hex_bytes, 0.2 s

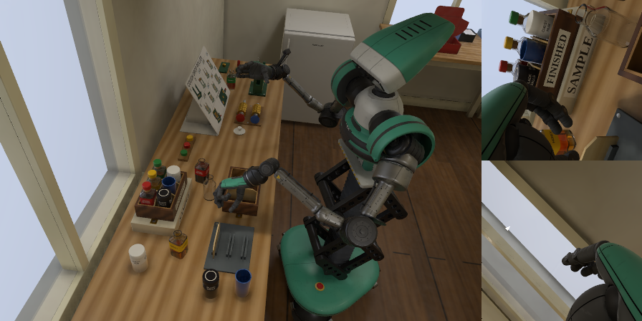R 88 676 1298, -21 -10 -97, -92 -31 23, 96, tips 15 -12 123, 21 106 124, 4 106 125, -13 107 122, -28 104 102. L -1 929 824, -24 89 -39, 87 2 -50, 26, tips 15 -26 124, 24 -67 126, 6 -67 125, -10 -40 66, -21 -39 60. Base. Camera 1061, 3 66 75, 100 -5 0

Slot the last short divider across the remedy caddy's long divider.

8008008008008008000008008008008008008008008008008008008008008008007327F68907117F566EBA4800800800800800800800800800800800800800800800800800800
